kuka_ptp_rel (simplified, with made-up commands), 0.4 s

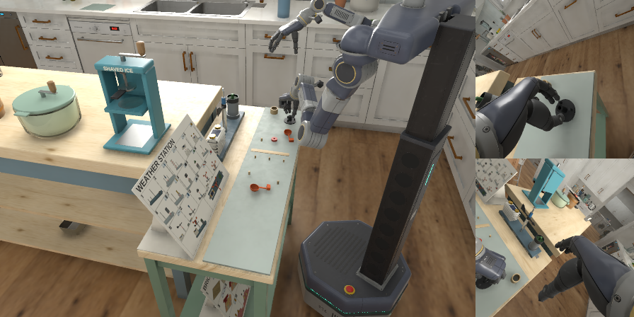R joints 41 74 -64 81 86 -68 -22, 584 -117 1117, 10 14 -98, 57 80 17, 96, tips 15 -12 123, 21 106 124, 4 106 125, -13 107 122, -28 104 102. L joints -1 23 -46 83 2 -65 26, 482 -58 855, 0 -1 -100, -92 40 0, 30, tips 15 -24 125, 23 -69 126, 6 -69 125, -10 -40 66, -22 -39 59. Torso joints 658. Base. Camera -356 1167 1705, 56 -57 -61, -73 -69 -2

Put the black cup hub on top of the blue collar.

L: PTP_REL {A1 0.01, A2 -0.59, A3 -0.07, A4 -1.78, A5 -0.46, A6 2.12, A7 -0.22}
L: GRIP(29.7)
